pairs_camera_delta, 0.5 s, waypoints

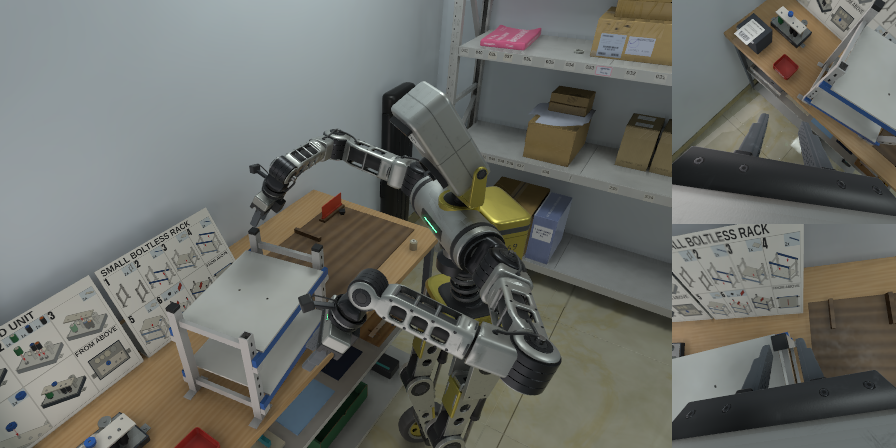R -229 -15 1470, -42 63 66, 44 -49 75, 34. L -50 259 986, -51 69 51, 9 -55 83, 43. Base. Camera 1943, -3 -83 -55

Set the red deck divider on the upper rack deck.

R: position x=+36 y=-38 z=+88 rotation rx=-9.0 ry=+9.6 rz=+9.4 grip=-4 | L: position x=+0 y=-1 z=+1 rotation rx=-0.1 ry=+0.0 rz=+0.0 | base forward=+0 left=+0 turn_left=+0.0
